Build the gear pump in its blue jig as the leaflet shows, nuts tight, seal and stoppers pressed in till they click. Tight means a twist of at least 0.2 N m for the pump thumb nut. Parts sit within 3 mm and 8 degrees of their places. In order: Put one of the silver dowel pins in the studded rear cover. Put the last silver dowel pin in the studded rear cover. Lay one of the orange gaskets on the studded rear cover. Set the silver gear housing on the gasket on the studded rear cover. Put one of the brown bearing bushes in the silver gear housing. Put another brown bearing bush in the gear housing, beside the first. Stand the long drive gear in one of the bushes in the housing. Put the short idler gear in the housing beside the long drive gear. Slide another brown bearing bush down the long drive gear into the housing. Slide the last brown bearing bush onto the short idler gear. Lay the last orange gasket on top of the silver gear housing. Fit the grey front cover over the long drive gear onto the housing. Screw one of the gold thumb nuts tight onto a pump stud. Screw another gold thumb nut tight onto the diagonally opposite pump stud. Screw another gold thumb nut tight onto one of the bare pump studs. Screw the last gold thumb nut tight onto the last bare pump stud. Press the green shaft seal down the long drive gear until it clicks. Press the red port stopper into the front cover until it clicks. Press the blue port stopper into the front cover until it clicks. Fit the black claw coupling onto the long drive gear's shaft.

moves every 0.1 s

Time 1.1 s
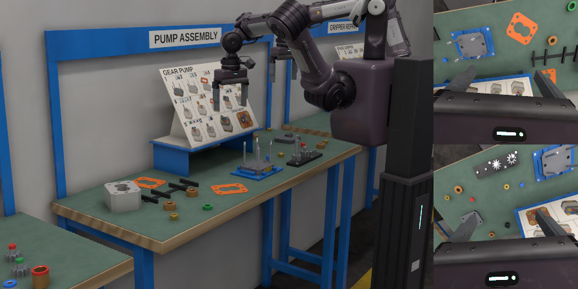C515 R566574766500600500422500437110e651497746 L512587690500600500422500437110e551512625

R502499500 L502499500
R502497500 L502497500
R502492500e498493500 L501491500e499492502
R502484499e498484501 L501483500e498484501
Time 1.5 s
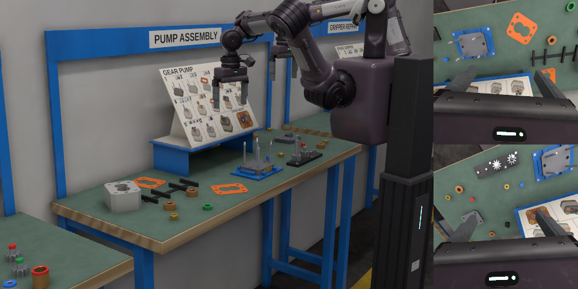C515 R566571766500600500422500437110e651496746 L512584691501600500422500437110e551511625

R502477499e498479501 L502477499e499478501
R502474500e498479499 L502474499e501476502
R501474500e498480499 L502474500e501477503
R501478500e497481500 L502478500e499479502
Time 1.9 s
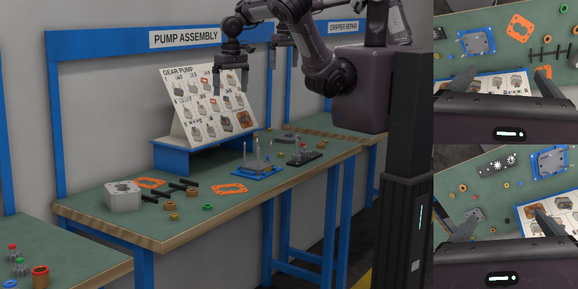C515 R566560766500600500422500437110e651487745 L513573690500600500422500437110e552501625

R501481500e497481501 L502481500e498480501
R502481500e498480501 L501480500e498480501
R502479500e498480500 L501478500e499479502
R502478500e498480500 L502478500e499479502
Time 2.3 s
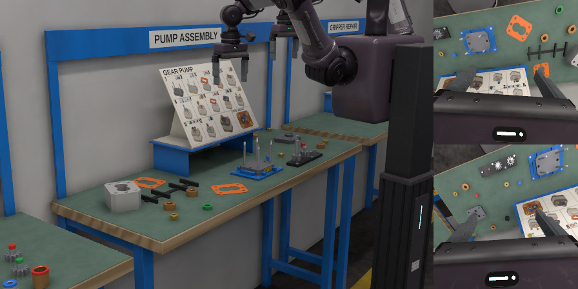C515 R566551766500600500422500437110e651478745 L512564690501600500422500437110e552492625

R502480500e498480501 L503480500e498480501
R502486499e497481503 L502486500e495482500
R502494499 L501493500
hold
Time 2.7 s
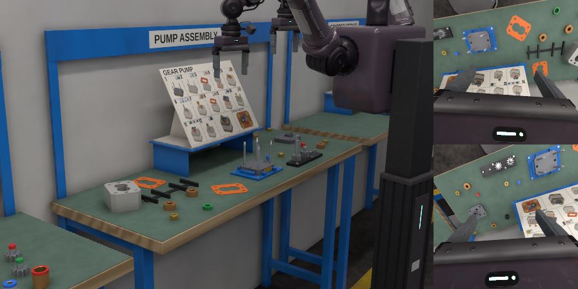C515 R567547766500600500422500437110e651470746 L512560690501600500422500437110e551485625

hold
hold
R502498500
hold
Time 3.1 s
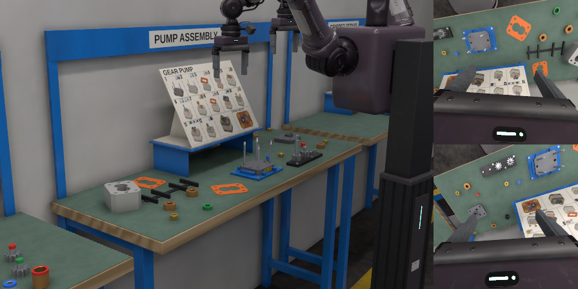C515 R566547766500600500422500437110e651470746 L512560691501600500422500437110e551485625

L502499499 B498505500
B495514500
B491524500
B488534500
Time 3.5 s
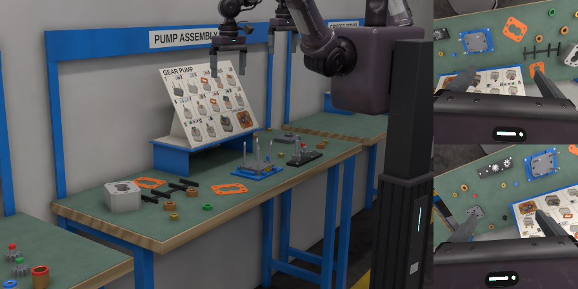C515 R563547761500600500422500437110e648470741 L509559685500600499422500437110e548485620

B485542500
B483547500
B482550500
B481552500
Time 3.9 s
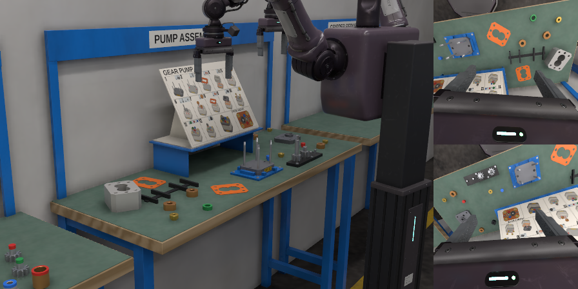C515 R550547740500600500422500437110e637470723 L497560664501600500422501437110e537485601

B482551500
B483547500
B485542500
B487535500
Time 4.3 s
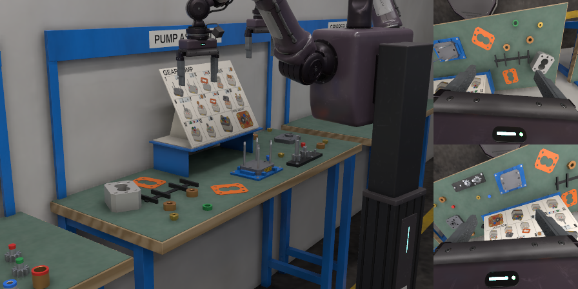C515 R539547721500600500422500437110e626470704 L485560646501600500422501437110e526485583

B491526500
B494516500
hold
hold
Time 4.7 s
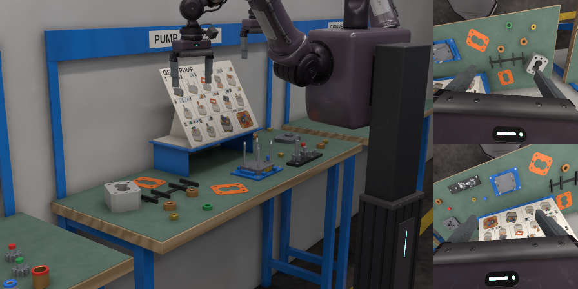C515 R536547716500600500422500437110e622470697 L482560641501600500422501437110e521485576

hold
hold
hold
hold
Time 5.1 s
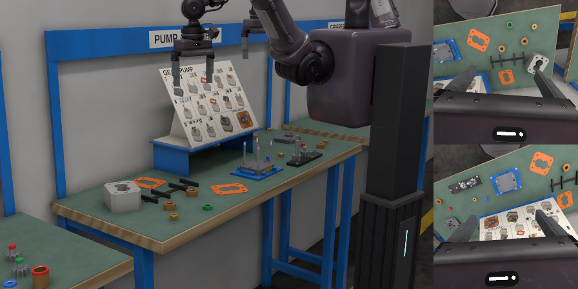C515 R537547717500600500422500437110e621470697 L483560641501600500422500437110e521485576

hold
hold
hold
hold
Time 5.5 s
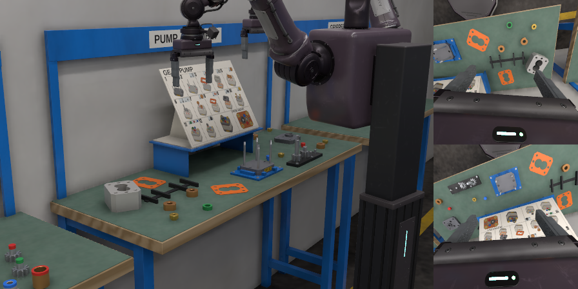C515 R537547717500600500422500437110e621470697 L483560641501600500422500437110e521485576

L501499499
L498500497502500500500
L495500495504501499500
L493500494505502499500
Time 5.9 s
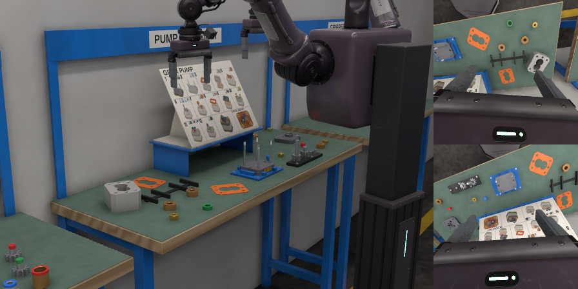C515 R537547717500600500422500437110e621470697 L481560640502600504422504438110e521487574

L492501493506502499500
L490502493507502499500
L488504492508503498500e493518485
L486507490509504498500e491523483
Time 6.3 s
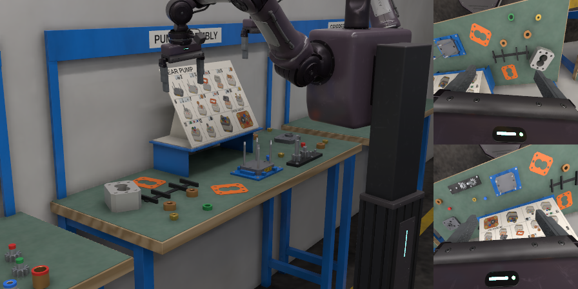C515 R537547717500600500422500437110e621470697 L475562637505599515419513442110e520493567

L485511489511505498500e491526482
L485515490511506498500e491528483
L486519493512508499500e489530486
L487523496512509499500e487533488
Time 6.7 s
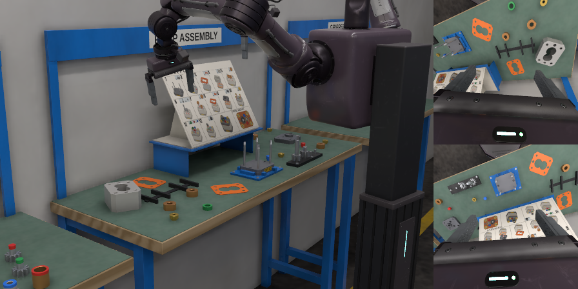C515 R537547717500600500422500437110e621471697 L468569633511594532414525455110e516505559

L489527499512510499500e485536490
R502500500 L491531503512512499500e483538494
L492534509511515500500e480538500
L495537514510516501500e478539505
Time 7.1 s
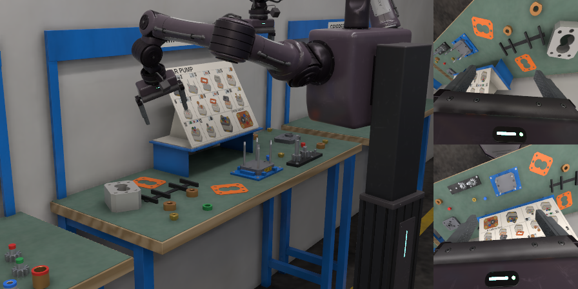C515 R537547717500600500422500437110e621470697 L463584636520587545408533478110e509521557

L498539519510518502500e478539508
R502499500 L501538525509520503500e476535514
L504537529508521505500e476530520
L506535531507523506500e475525524
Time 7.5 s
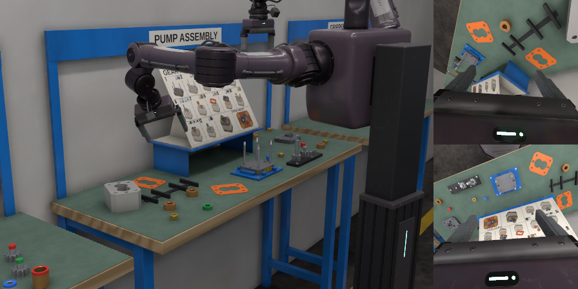C515 R536547717500600500422500437110e622471697 L463601647531582548405529512110e500536563

L506532532506524507500e476522529
L506530531504525509500e477519532
L505526530503526511500e478513534
L502520528502526512500e479503536
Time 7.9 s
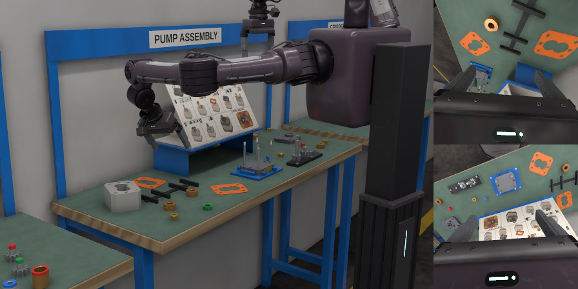C515 R536547717500600500422500437110e621470697 L465614661538583540415515550110e490544576

L499516525501526513500e481497537
L496513520499525513500e483491537
L492509516498524514500e486488535
L487503512497523515500e491487534
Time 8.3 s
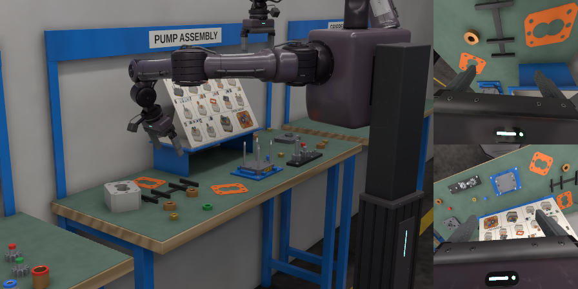C515 R537547717500600500422500437110e622470697 L462619670533591525438500579110e484541591

L485500508496522514500e493484534
L481496506496521514500e495481531
L479492504495519514500e497481527
L478489501495516513500e499482525
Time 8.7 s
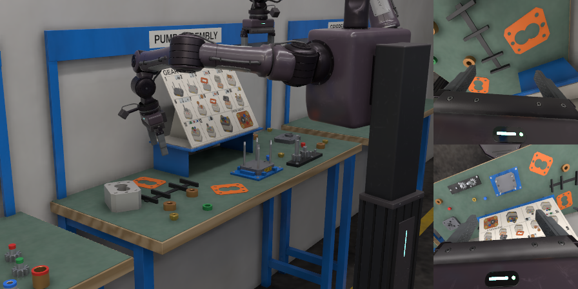C515 R536547717500600500422500437110e622470697 L453617672519598511465496594110e482533604

L479487500495514512500e501481520
L481486498495512511500e501485518
L483486498496510509500e501488516
L486488498496508507500e502488514
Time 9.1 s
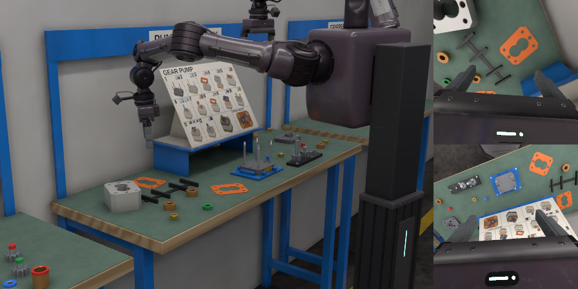C515 R537547717500600500422500437110e622470697 L444612672505600503483498598110e482526610

L489489498497506506500e502490511
L493492499498504504500
L498496499499502502500
hold
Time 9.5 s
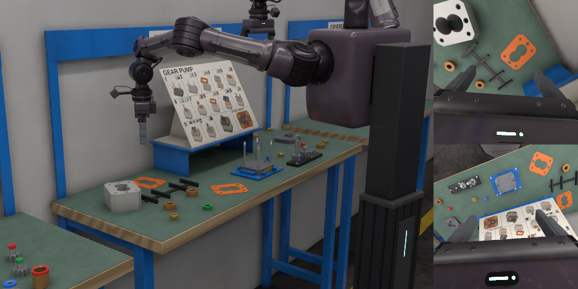C515 R537547717500600500422500437110e622470697 L441609671500600500488500599110e483523612

hold
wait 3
L504498500
hold
L502498499
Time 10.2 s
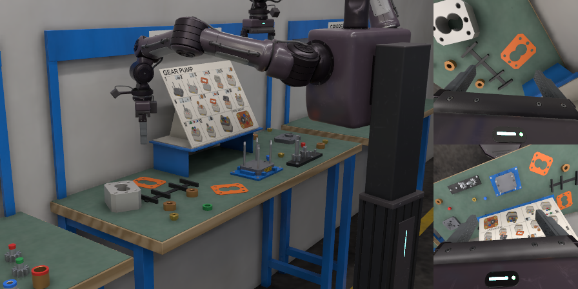C515 R537547717500600500422500437110e622470697 L441609671500600500488500599110e483523612

hold
hold
R508509504500504500492 L502509503500505501500
R515520510500509500480 L503519507500511501500
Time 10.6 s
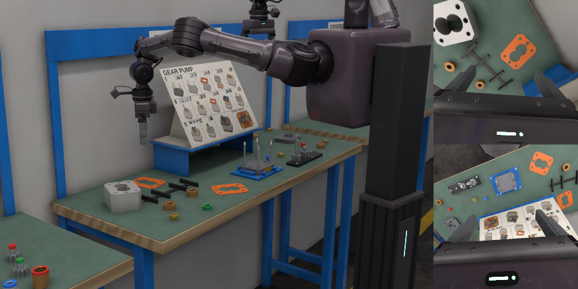C515 R538548717500600500421500439110e622470697 L441611672500600500491500600110e483523612

R521529516500512500500 L503526510499514500500
R524534519500515500467 L502528511500515500500
R526537519500516501500e507508531 L502529511500516500500
R527538518500516501474e508513542 L502529510500516501500
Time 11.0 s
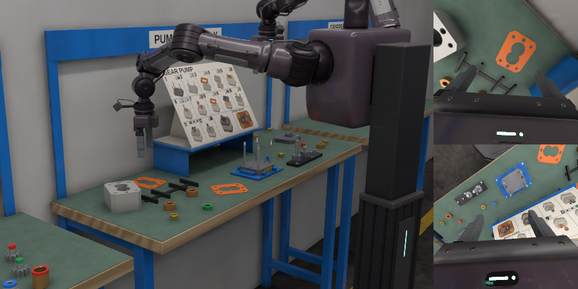C515 R547563725500600500410500457077e627472707 L441623676500600499514500599110e482528619

R527538518500516500500e507519546 L502529510500515501500e499520516
R527537519500516500487e507523545 L502528510500515501500e499525516
R526537518500516500500e508522538 L502528509500515500500
R526537518500516500487e508524535 L502527510501515500500
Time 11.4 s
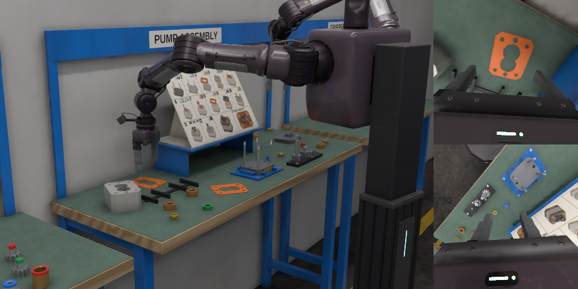C515 R558580733500600499402500481051e632480726 L442636681500600499536501593110e482536625

R527538519501516500500e508525532 L502522508501513500500
R527538519501517500488e510530534 L502517505500509501500
R527537518500517500500e513537536 L502508503500505501500
R527538518500516500500e516543535
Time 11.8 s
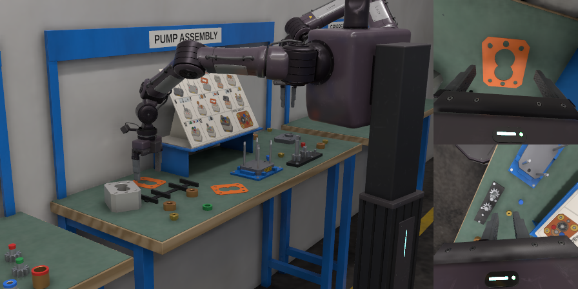C515 R569597741500600500400500506027e639494741 L442644684499600499550501587110e483540630

R526538519500516500500e518545532
R526537519500516500500e519545526 Le501506503
R526537519500516500500e520542520
R526538519501516500497e519537514 L501500498
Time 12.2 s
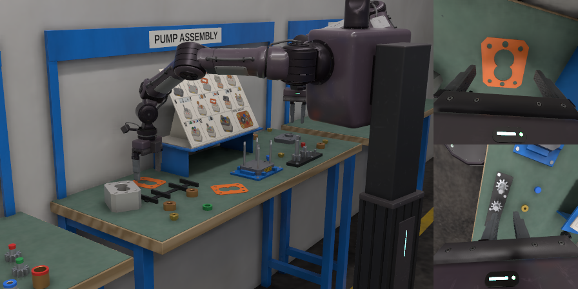C515 R580614749500600499405500530027e648513752 L442644684499600499550501587110e483541630

R526538519501516500500e519535510
R526537518500516500500e519533507
R523534516500515500500e515527504
R521530514501513500500e514524502
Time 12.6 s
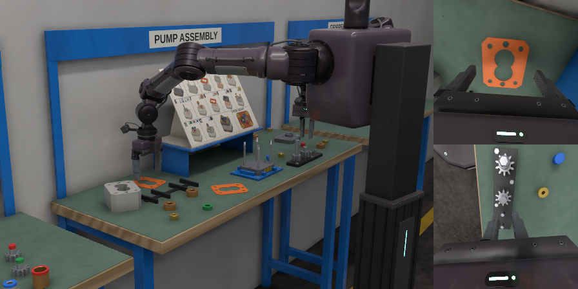C515 R591630757500600499415501552024e657527755 L442644684499600500550501587110e483541629

R517523512501510500500e511520501
R512516508500507501500e508516500
R506508504500504501500e504509501
hold
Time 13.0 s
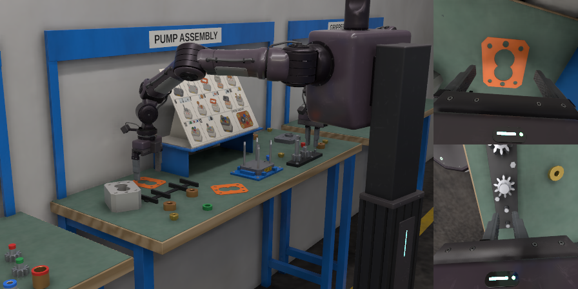C515 R597638761500600499421500561024e662534755 L442644684499600499550501587110e483541629

hold
hold
R500499499
hold
R501499499
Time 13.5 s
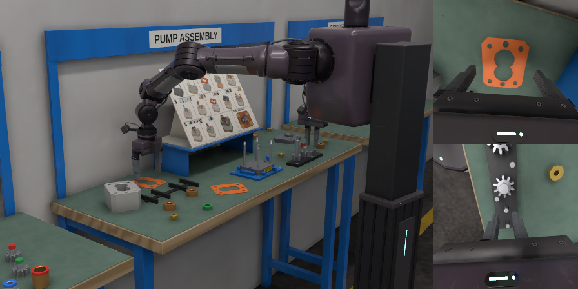C515 R596638761500600500421500561024e662534755 L442644684499600500550501587110e483540630

R501499498 L500499498
hold
L501499499
hold
R501499500
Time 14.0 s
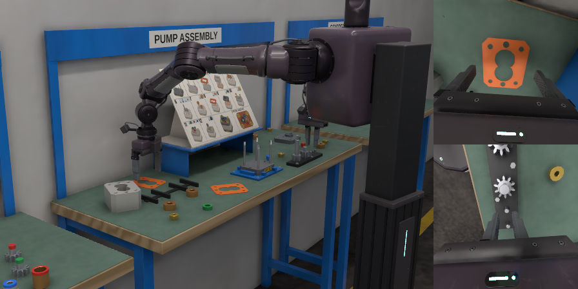C515 R596638761500600500421500561024e662534755 L442644684499600500550501587110e483540630

R500504500
R499512500
R499517499
R500516499
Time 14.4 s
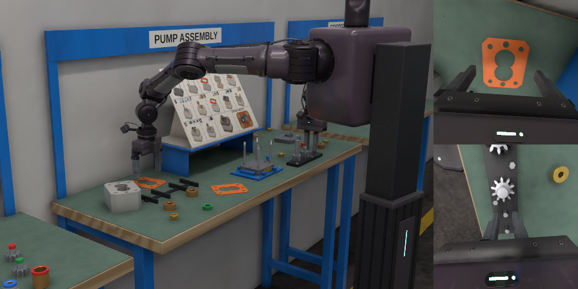C515 R596644761500600500421500561024e660535756 L442644684499600500550501587110e483540630

R501510499
R501503499501500500500
hold
hold
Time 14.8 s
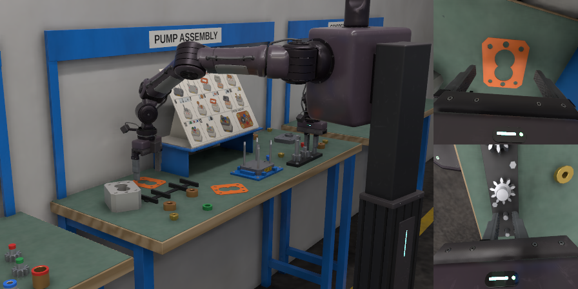C515 R596645761500600500421500562024e659537756 L442644684499600500550501587110e483540630

R501500499500500500477
hold
L501499499
hold
hold
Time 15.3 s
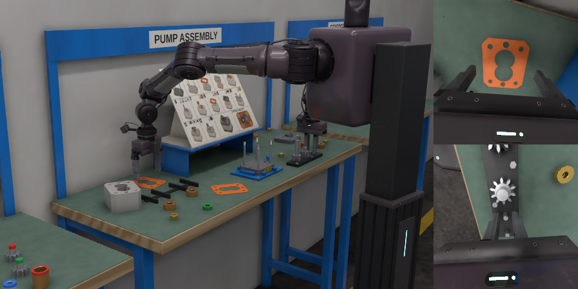C515 R596646761500600500421500562015e659537756 L442644684499600500550501587110e483540630

hold
hold
hold
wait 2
R500488500
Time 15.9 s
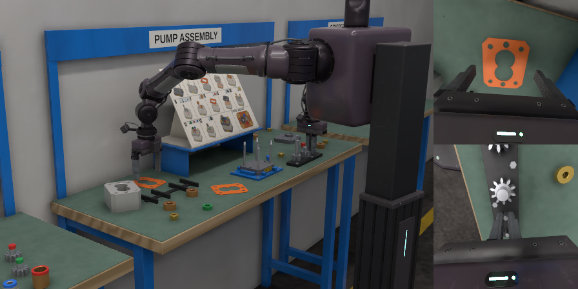C515 R596645761500600500421500561009e659537756 L442644684499600500550501587110e483540630

R499476499500502500500
R490468494500508500500
R480464489500513500500
R472463485500516499500
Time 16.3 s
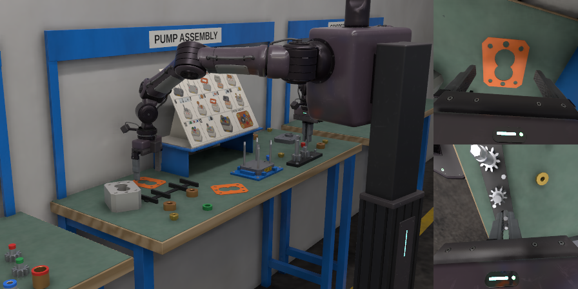C515 R590631758500600500431500572009e659532756 L442644684499600500550501587110e483540630

R468465483500517499500
R466468482500517500500e466480500
R464471482500517500500e463476498
R461480480500517500500e456483496
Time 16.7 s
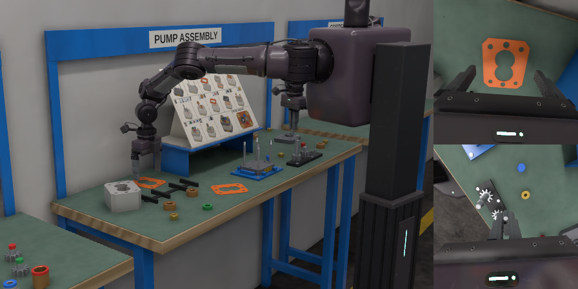C515 R574618751501600500452500587009e645524756 L442644684499600500550501587110e483540630

R458490477500517500500e453487494
R458495476500517500500e452491491
R460493474500517501500
R467486469500517501500e464493488
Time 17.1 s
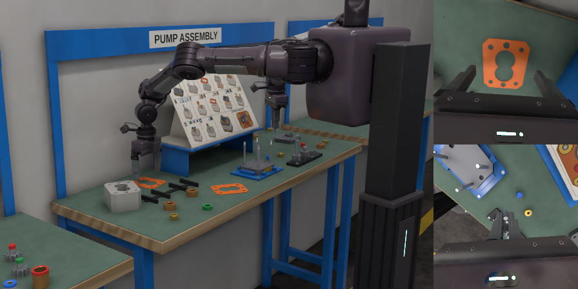C515 R555615740501600500476500597009e625520753 L441645684499600500550501587110e483540630

R474481465500517501500e468486485
R476486461500517501500e468486482
R477498459499517500500e465494481
R479514463500517500500e465508484
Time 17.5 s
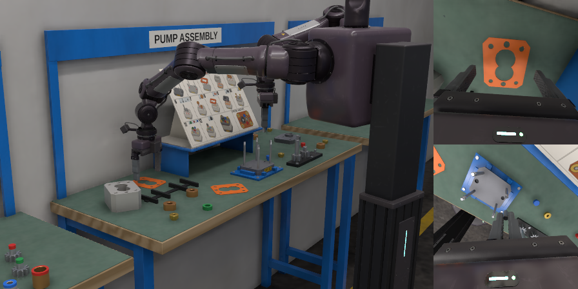C515 R544611723501600500501500600009e611515746 L442644683499600500550501587110e483540630

R481528468500517500500e467521488
R483535471500516501500e469527488
R485536473500516501500
R488532475500515501500
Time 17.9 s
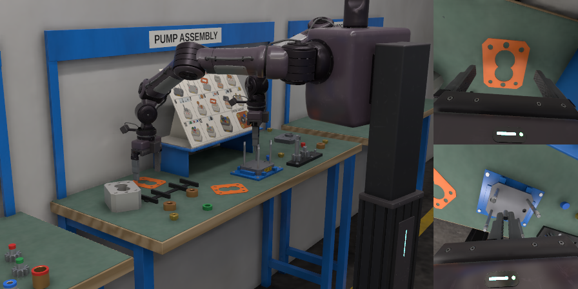C515 R535627711501600500526500596009e598525741 L441644684499600500550501587110e483540630

R490527479500513501500
R492521484500509501500
R495515489500506500500
R498507494500504500500
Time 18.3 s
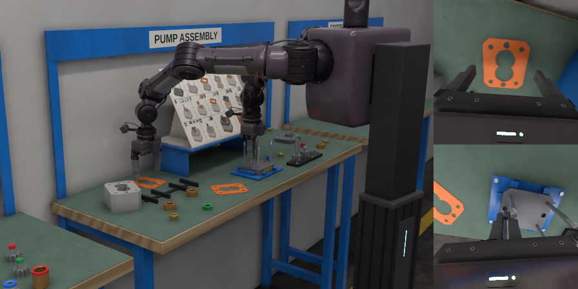C515 R532635705501600500539500592009e591533736 L441644684499600500550501587110e483540630

hold
R501499500
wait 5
R502499500
R503499501
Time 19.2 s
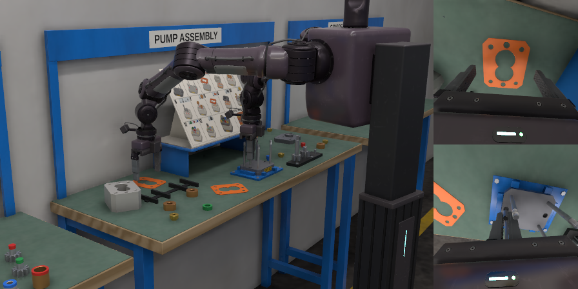C515 R532635705501600500539500592009e591534736 L441644684499600500550501587110e483540630

hold
hold
hold
R502501499
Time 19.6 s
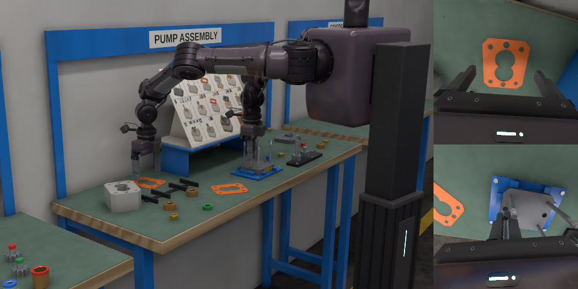C515 R532635705500600500539500592009e591534736 L441644684499600500550501587110e483540630

R501503499
R501504500
R501505500
R501505500
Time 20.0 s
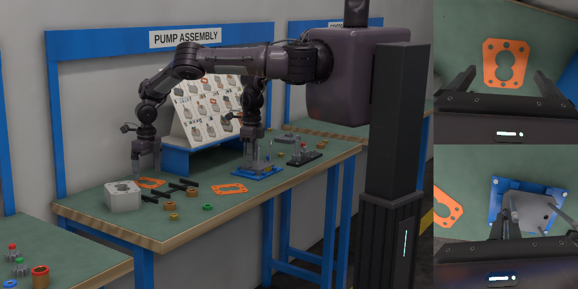C515 R532638705501600500539500592009e590535736 L441644684499600500550501587110e483540630

R501505499
R502505500
R502505500500500501500
R502505500
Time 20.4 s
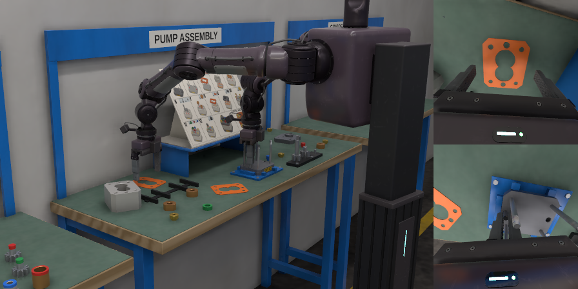C515 R531640705500600500539500592009e590537736 L441644684499600500550501587110e483540630

R502503500
hold
hold
R502500500500500500510
R502500500500500500508
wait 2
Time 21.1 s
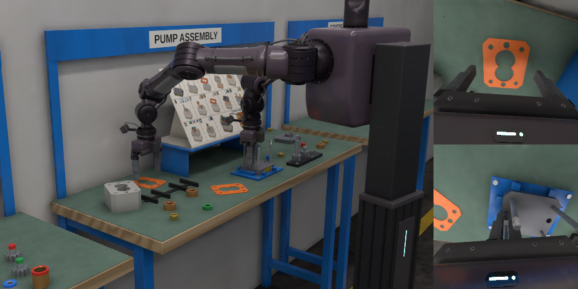C515 R531641705500600500539500592009e590537736 L441644684499600500550501587110e483540630

hold
R501500499
hold
hold
